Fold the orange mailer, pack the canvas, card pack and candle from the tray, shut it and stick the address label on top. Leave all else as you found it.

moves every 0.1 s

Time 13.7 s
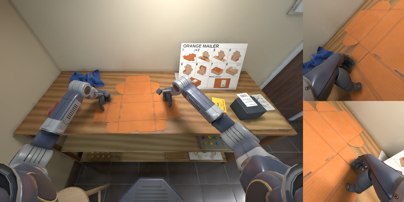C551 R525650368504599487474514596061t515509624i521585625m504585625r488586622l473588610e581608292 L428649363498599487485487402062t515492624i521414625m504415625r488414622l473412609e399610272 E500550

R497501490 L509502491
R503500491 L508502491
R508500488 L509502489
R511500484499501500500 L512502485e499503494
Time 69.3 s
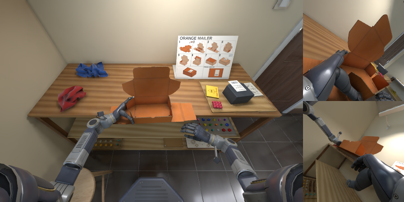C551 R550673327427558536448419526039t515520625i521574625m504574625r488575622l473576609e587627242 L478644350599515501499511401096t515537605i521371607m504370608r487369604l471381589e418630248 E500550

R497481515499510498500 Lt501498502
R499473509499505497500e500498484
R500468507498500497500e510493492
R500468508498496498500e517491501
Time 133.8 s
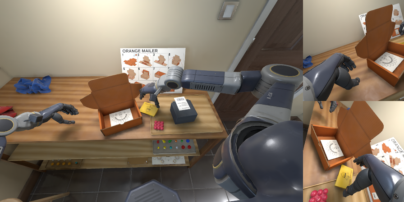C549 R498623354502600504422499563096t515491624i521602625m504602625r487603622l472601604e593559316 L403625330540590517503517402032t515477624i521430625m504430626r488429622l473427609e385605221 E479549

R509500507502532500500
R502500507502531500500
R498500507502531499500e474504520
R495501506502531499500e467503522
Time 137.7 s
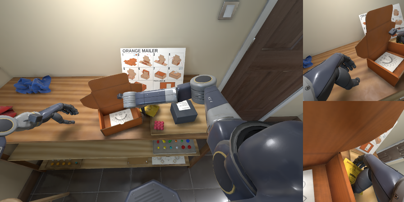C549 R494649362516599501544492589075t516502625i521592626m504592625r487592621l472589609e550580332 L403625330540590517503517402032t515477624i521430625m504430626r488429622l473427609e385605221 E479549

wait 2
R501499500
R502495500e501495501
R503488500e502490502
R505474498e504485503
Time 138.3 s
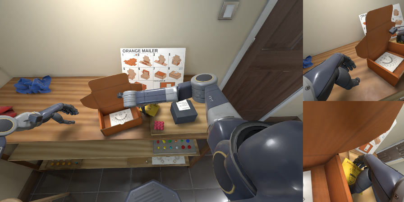C549 R495647363516599501544492589075t516502625i521592626m504592625r487592621l472589609e550578332 L403625330540590517503517402032t515477624i521430625m504430626r488429622l473427609e386605221 E479549

R506461496e509481503
R508455496e512480502
R508457495499497500500e512480501
R507466494499487500500t498519500e519479499
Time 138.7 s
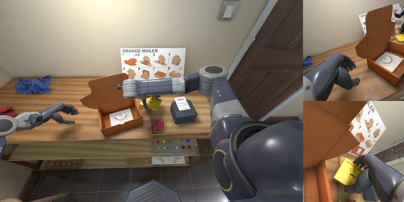C549 R497631361516599501544492589075t516502625i521592626m504592625r487592621l472589609e555569333 L403625330540590517503517402032t515477624i521430625m504430626r488429622l473427609e386605221 E479549

R506476493498478500500e528482496
R505487493498473500500e531487493
R504494493498472501500e531491491
R503498494497472501500e532492490
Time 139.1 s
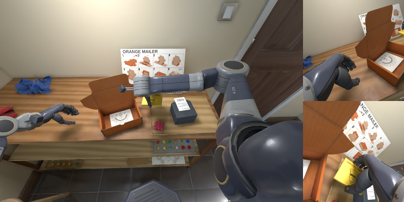C549 R499623359515599504507495600075t515502625i521592626m504592625r487592621l472589609e568563330 L403626330540590517503517402032t515477624i521430625m504430626r488429622l473427609e386606221 E479549

R503499494497472501500e532496486
R503498494498472501500e532497486
R503499493498473501500e530498485
R501500493497473501500e526497485 Le499499501
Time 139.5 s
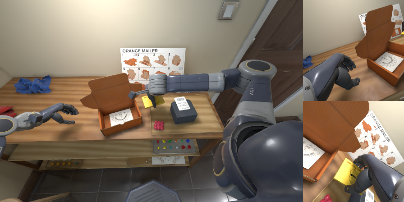C549 R500622357512599506470498595075t514502625i521592626m504592625r487592621l472589609e582561324 L403625330540590517503517402032t515477624i521430625m504430626r488429622l473427609e385605221 E479549

R497499494497472501500e522497486
R492499493498472501500e514498490 Le499498501
R487499492498472501500e507498495 Le499500501
R482500491498472501500e499499500
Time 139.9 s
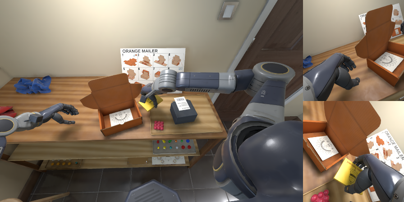C549 R496622353508600506430502571075t514502625i521592626m504592625r487592621l472589609e588560320 L403626330540590517503517402032t515477624i521430625m504430626r488429622l473427609e385605221 E479549

R477499491498473501500e492500505
R472500489498472501500e486505511
R468501489498472501500e480509513 Le502502502
R466501489498472501500e474512515
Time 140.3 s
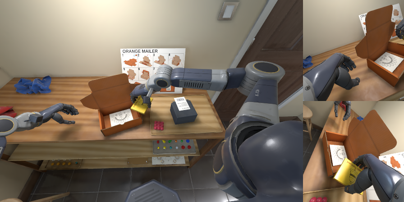C549 R484623350504600505407502537075t514502625i521592626m504592625r487592621l472589609e583561323 L403626330540590517503517402032t515477624i521430625m504430626r488429622l473427609e385605221 E479549

R465501488498472501500
R465500488498472501500t500518500r501496501
R466501488498472501500
R466501489498472501500
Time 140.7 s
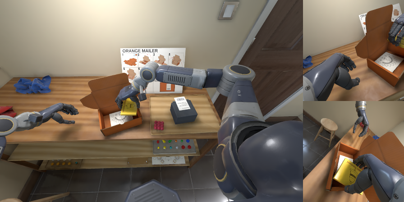C549 R469623345502600503400502495075t515502625i521592626m504592625r488592622l472589609e569568329 L403625330540590517503517402032t515477624i521430625m504430626r488429622l473427609e386605221 E479549

R467504489498473501500r500497500e458513510
R474512491499479501500
R484518494499486501500
R493514497500493501500
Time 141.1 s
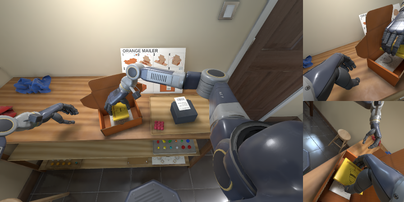C549 R457628341500600500407500464075t515502625i521592626m504592625r488592622l472589609e555575332 L403625330540590517503517402032t515477624i521430625m504430626r488429622l473427609e386605221 E479549

hold
hold
hold
hold
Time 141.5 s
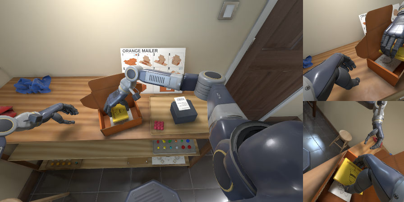C549 R456629341500600500407500462075t515502625i521592626m504592625r488592622l472589609e554576332 L403625330540590517503517402032t515477624i521430625m504430626r488429622l473427609e386605221 E479549

hold
Rt501518500
R502499500
hold
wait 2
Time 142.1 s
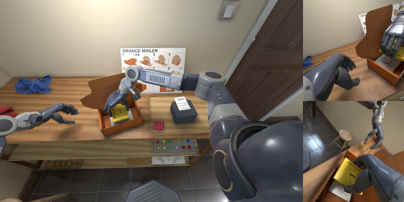C549 R457629341499600500407500463075t515502625i521592626m504592625r488592622l472589609e554576332 L403625330540590517503517402032t515477624i521430625m504430626r488429622l473427609e386605221 E479549

R499508502
R498517506
R498524506
R499527503e492512498
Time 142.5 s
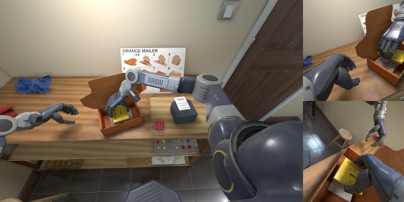C549 R456636343500600500407500463075t515502625i521592626m504592625r488592622l472589609e552580331 L403625330540590517503517402032t515477624i521430625m504430626r488429622l473427609e386605221 E479549

R500526501
R501522501500500500500
R501518500
R501512499
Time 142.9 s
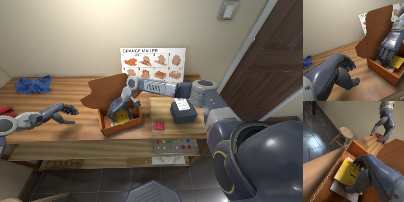C549 R456646344500600500407500462075t515502625i521592626m504592625r488592622l472589609e550585330 L403625330540590517503517402032t515477624i521430625m504430626r488429622l473427609e386605221 E479549

R501506499
hold
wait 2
Rt500509500i500496500m500497500r500498500
Rt499500500i500500501m500500501r500500501
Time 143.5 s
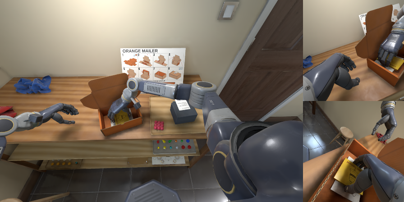C549 R455648344499600500407500462076t516501624i521592625m504592625r488592622l472589609e550586330 L403626330540590517503517402032t515477624i521430625m504430626r488429622l473427609e386605221 E479549

Rt500499500i500502500m500502500r500502500l500502500
R501501499t500498500i500503500m500503500r500503500
Rt500497501i500504500m500504500r500504500l500504499
Rt500492500i500507500m500510500r500509500l500509496
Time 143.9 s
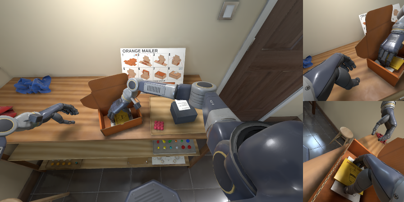C549 R455648344499600500407499463083t515497625i521597626m504594625r487596622l472593608e550586330 L403625330540590517503517402032t515477624i521430625m504430626r488429622l473427609e386605221 E479549

Rm500512500l500509496
Rt500494499i500504500m500511500l500508496
Rm500507500l500504498
Rt500499500
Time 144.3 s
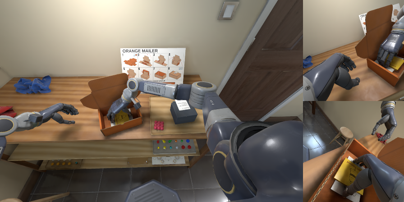C549 R455648344499600500407499463096t515490624i521601626m504606625r487602622l472602604e550586330 L403625330540590517503517402032t515477624i521430625m504430626r488429622l473427609e386605221 E479549

Rt500501500r500501500
Rm500501500
hold
Rt500502501i500502499m500502500
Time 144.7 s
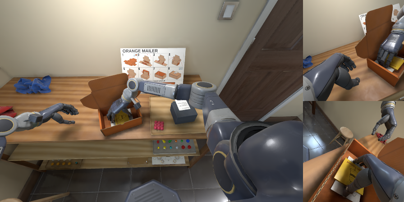C549 R455648344499600500407499463096t515491624i521601626m504607625r487603622l472602603e550586330 L403625330540590517503517402032t515477624i521430625m504430626r488429622l473427609e386605221 E479549

R501495499t500508502i500499500m500499500
R501487499t500514503i500496501m500496501
R501478499t500515503i500496501m500495501e500486505
R502472496t500493498i500506498m500497500
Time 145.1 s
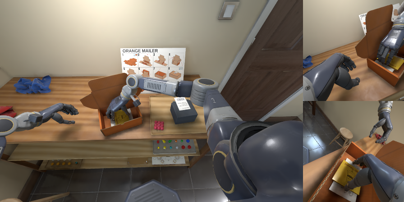C549 R456641343500600500407500462078t515505627i521594628m504603626r487603622l472602603e551583331 L403625330540590517503517402032t515477624i521430625m504430626r488429622l473427609e386605221 E479549

R503468493
R504465491i500508498
R513464495500504500500e516480502
R528466505500512500500e530478499
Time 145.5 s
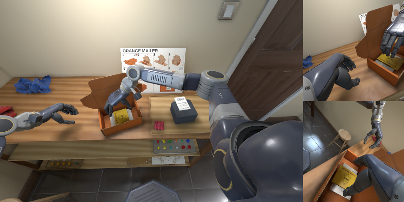C549 R460627342500600501406500467095t515492624i521602626m504603625r487603622l472602603e556575332 L403625330541590517503517402032t515477624i521430625m504430626r488429622l473427609e386605221 E479549

R543475513500519500500e546482492
R555488518500525500500e554491484
R562497520499528500500e559493476
R563500520499529500500e554493472
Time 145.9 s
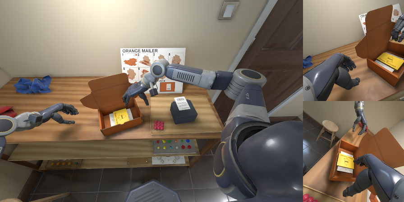C549 R483622350500600500400500505096t515491624i521602625m504603625r487603622l472602603e579569325 L403625330540590517503517402032t515477624i521430625m504430626r488429622l473427609e385605221 E479549

R558500518500528500500e546491471
R550499514500528500500e538489472
R540499507500529500500e530485475
R530499499500529499500
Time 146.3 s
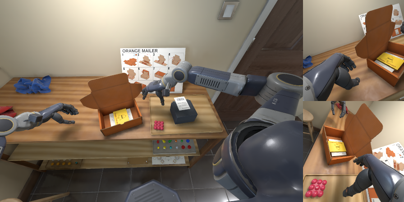C549 R503622355499600500411499547096t515491624i521602625m504603625r487603622l472602603e597564312 L403625330540590517503517402032t515477624i521430625m504430626r488429622l473427609e385605221 E479549

R520499492500528499500
R511498487500529500500
R505498484500529500500
R503498482500529500500
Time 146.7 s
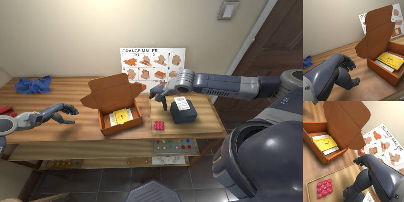C549 R508621350500600500435500576096t515491624i521602625m504603625r487603622l472602603e601559309 L403625330540590517503517402032t515477624i521430625m504430626r488429622l473427609e385605221 E479549

R501498481500529500500
R500498481500530500500
R500499481500529500500e479504522
R501500481500529500500
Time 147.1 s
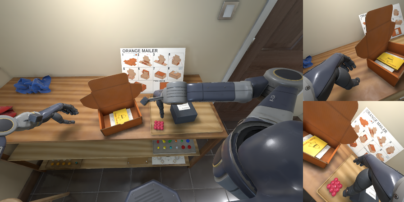C549 R508621342500600500473500596096t515491624i521602625m504603625r487603622l472602603e595562315 L403625330540590517503517402032t515477624i521430625m504430626r488429622l473427609e385605221 E479549

R501504481500528500500
R501512482500527500500
R501525486499520500500e475518516
R500537493499509500500e486518507
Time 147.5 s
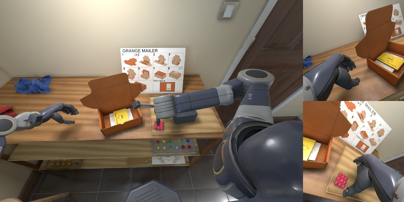C549 R509628335500600500511500599096t515491624i521602625m504603625r487603622l472602603e583568323 L403625330540590517503517402032t515477624i521430625m504430626r488429622l473427609e386605221 E479549

R500533498
R501517499
hold
hold
hold
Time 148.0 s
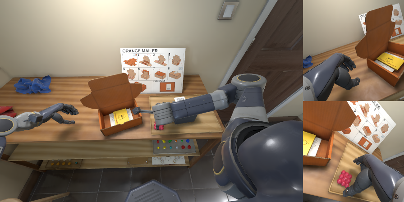C549 R509635335500600500512500599096t515491624i521602625m504603625r487603622l472602603e582572323 L403625330540590517503517402032t515477624i521430625m504430626r488429622l473427609e385605221 E479549

R501508499500505500500t500511501i500494500m500491500r500492500l500494503
R501516498500509500500t500514501i500490500m500488500r500489500l500491504
R501519497500510500500t500511500i500490499m500488500r500489500l500491504
R501518497500509500500t500503499i500497499m500495500r500496500l500494503
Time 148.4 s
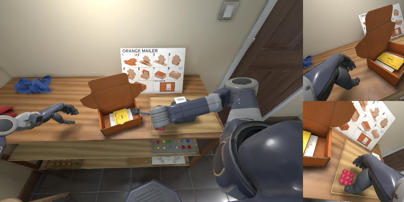C549 R509641334500600500522500598073t515504625i521592625m504591625r487593622l472594607e579578324 L403625330540590517503517402032t515477624i521430625m504430626r488429622l473427609e385605221 E479549

R501515498501507500500m500499500r500496500
R501512499500504500500t500501500i500498500m500499500e494506501
R501510499t500501500
R501509499
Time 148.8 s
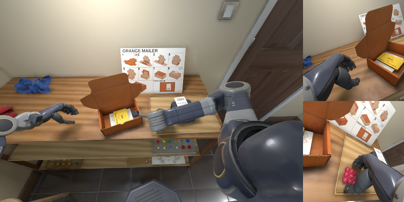C549 R509647334500600500529500596070t515505624i521590625m504589625r487589622l473589609e577581324 L403625330540590517503517402032t515477624i521430625m504430626r488429622l473427609e385605221 E479549

R501509499
R501508500
R501505499
hold
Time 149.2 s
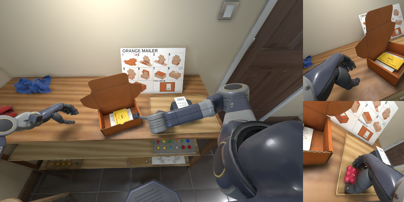C549 R509650334500600500529500596069t515505624i521589625m504589625r487589622l473589609e577583323 L403625330540590517503517402032t515477624i521430625m504430626r488429622l473427609e385605221 E479549

hold
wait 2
Rt500510500i500491500m500492500r500492500l500493500
Rt500513500i500487500m500488500r500489500l500490500
Rt500512500i500487500m500488500r500489500l500490500
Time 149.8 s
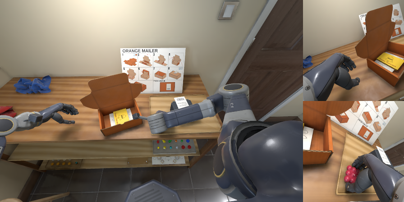C549 R509650334500600500529500596054t515512624i521581625m504582625r487583622l473582610e577583323 L403625330540590517503517402032t515477624i521430625m504430626r488429622l473427609e385605221 E479549

Rt500499500m500492500r500500499
Rt500505500i500501500m500501500r500499499l500499500
Rt500514499i500499500r500498500
Rt500519497i500497499m500501499r500498500
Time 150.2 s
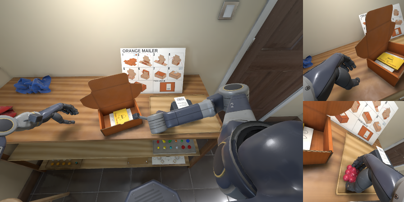C549 R509650334500600500529500596051t516513624i521579625m504580626r487581621l473578609e577583323 L403625330540590517503517402032t515477624i521430625m504430626r488429622l473427609e385605221 E479549

R500500500t500515498i500494499m500497499
Rt499515498i500490499m500493499l500497500
hold
Rr501497500
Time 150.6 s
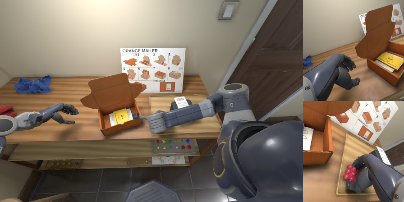C549 R509650334500600500529500596049t516515624i521579625m504580625r487581621l473576609e576583323 L403625330540590517503517402032t515477624i521430625m504430626r488429622l473427609e385605221 E479549

hold
Rt500516498
hold
R501497499
R501493499
R501481499e500491502
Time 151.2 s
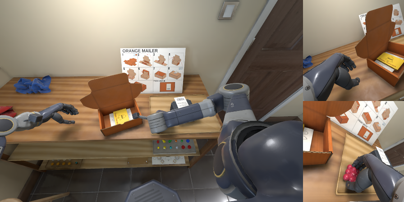C549 R509649334500600500529500596049t516515624i521578625m504580625r488581622l473576609e577583323 L403625330540590517503517402032t515477624i521430625m504430626r488429622l473427609e385605221 E479549

R500466499e501485504
R500456499e501482504
R500454499e501478505
R500458504500494500500e506470502
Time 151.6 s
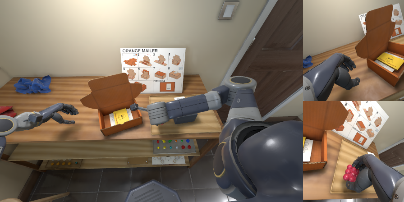C549 R509632334500600500529500596049t516515624i521578625m504580625r488581622l473575609e577575325 L403625330540590517503517402032t515477624i521430625m504430626r488429622l473427609e385605221 E479549

R500465511500484500500e518468494
R500476517500477500500e529475486
R500489519500473500500e532484481
R500496521501472500500e531489479
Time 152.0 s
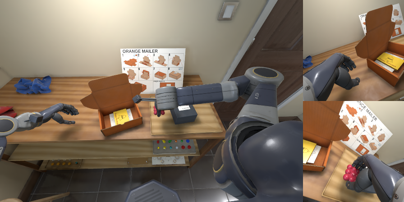C549 R509622341500600500498500600049t516515624i521578625m504580625r488581622l473575609e588564320 L403626330540590517503517402032t515477624i521430625m504430626r488429622l473427609e386606221 E479549

R499499521501471500500e528492479
R499500521500471500500e523494481
R499502520500471500500e517494484 Le499499501
R496502518500471501500e510494490 Le499499502
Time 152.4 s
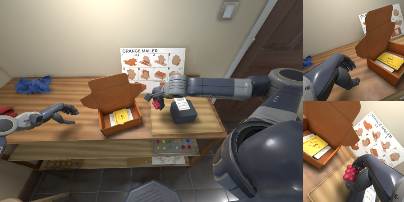C549 R508622350501600500456500590049t516515624i521578625m504580625r488581622l473575609e597560312 L403625330540590517503517402032t515477624i521430625m504430626r488429622l473427609e385605221 E479549

R491501516500471501500
R483500511500471501500
R473501503500471500500
R462501494501472500500
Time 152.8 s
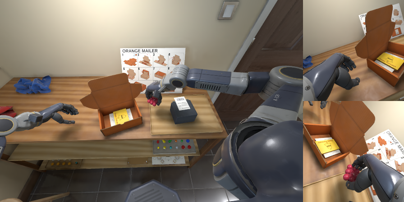C549 R500622355500600499422501563049t516515624i521578625m504580625r488581622l473575609e595559314 L403625330540590517503517402032t515477624i521430625m504430626r488429622l473427609e385605221 E479549

R450501485501472501500e467508527
R443502479500473500500e459508529
R441502477500474500500e453511528
R443501477501475500500e451511524
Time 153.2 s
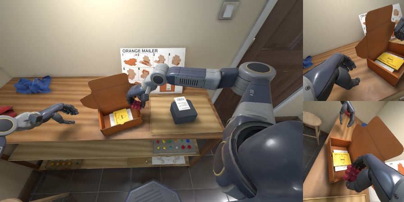C549 R477623347500600500404501526049t516515624i521578625m504580625r488581622l473575609e578563326 L403625330540590517503517402032t515477624i521430625m504430626r488429622l473427609e385605221 E479549

R446502479501477501500e451514519
R457508483500481501500e458514513
R472517488500488500500e469515507
R486517493500494500500
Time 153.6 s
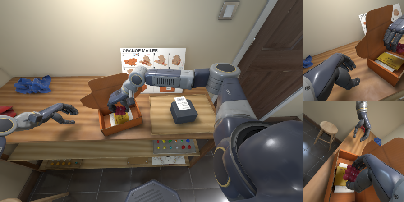C549 R458627340501600500400501499049t516515624i521578625m504580625r488581622l473575609e561568332 L403625330540590517503517402032t515477624i521430625m504430626r488429622l473427609e386605221 E479549

R496509497
hold
R502499500501500501500
hold
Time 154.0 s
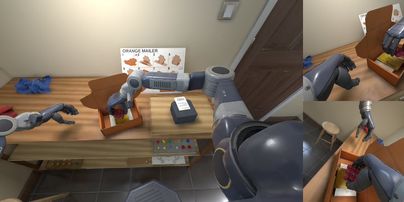C549 R457630339500600500400500497049t516515624i521578625m504580625r488581622l473575609e559571332 L403625330540590517503517402032t515477624i521430625m504430626r488429622l473427609e385605221 E479549

R501499499500500500500
R500506500
R499520502
R498528505t499516497m501495499r499497500
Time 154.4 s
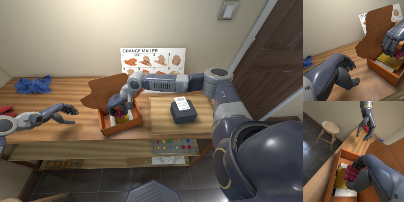C549 R456634340500600500400500496049t516515624i521578625m504580625r488581622l473575609e559573332 L403625330540590517503517402032t515477624i521430625m504430626r488429622l473427609e386605221 E479549

R498526507e492514499
R498521507e493510499
R499516503
R500510500
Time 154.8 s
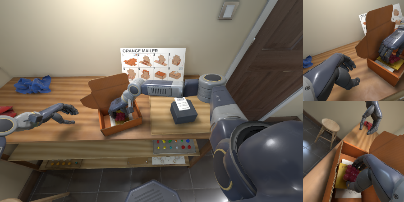C549 R455644343500600500400500496049t515515624i521578625m504580625r487581622l473575609e556579331 L403625330540590517503517402032t515477624i521430625m504430626r488429622l473427609e386605221 E479549

R501503499
hold
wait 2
Rt500508500i500496500m500498500r500498500
Rt500500501i500499500m500499500r500499500
